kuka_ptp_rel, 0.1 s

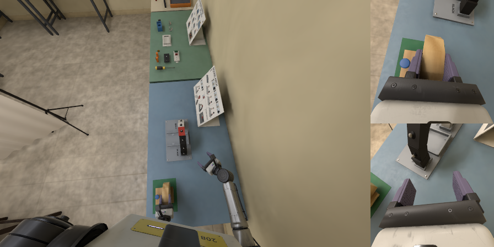R joints -19 10 -15 95 58 -39 110, 324 -98 960, 48 66 -58, 81 -59 0, 80. L joints -36 15 -55 86 -88 -67 -64, 56 105 924, 79 22 -57, 26 -97 0, 40. Torso joints 680. Base. Head 10 68. Camera 216 10 1803, 37 7 -93, 17 -98 0

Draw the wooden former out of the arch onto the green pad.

L: PTP_REL {A1 0.24, A2 -0.07, A3 -0.06, A4 -0.60, A5 -0.21, A6 0.05, A7 0.47}
L: GRIP(30.0)
